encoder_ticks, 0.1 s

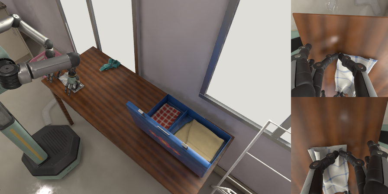R joints 80 11 -125 86 -55 0 -17, 434 -67 25, -14 -1 -99, -99 -3 14, 0, tips 0 -11 145, 23 78 145, 0 5 147, -23 78 145. L joints 74 33 -117 98 -55 -9 -26, 408 161 24, -12 -8 -99, 99 3 -13, 0, tips 0 6 146, 23 -78 145, 0 -9 148, -23 -78 145. Torso joints 852. Base. Camera 11 -1296 1452, 43 41 -80, 69 -72 0
2954,2178,628,3021,1423,2051,1857,0,0,-11,145,23,78,145,0,5,147,-23,78,145,2891,2429,718,3157,1422,1943,1748,0,0,6,146,23,-78,145,0,-9,148,-23,-78,145,852,0,0,2048

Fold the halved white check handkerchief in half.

2953,2179,628,3024,1423,2048,1858,0,0,3,138,23,78,145,0,-16,136,-23,79,145,2890,2429,718,3158,1422,1942,1748,0,0,-10,139,23,-78,145,0,15,136,-23,-78,145,852,0,0,2048
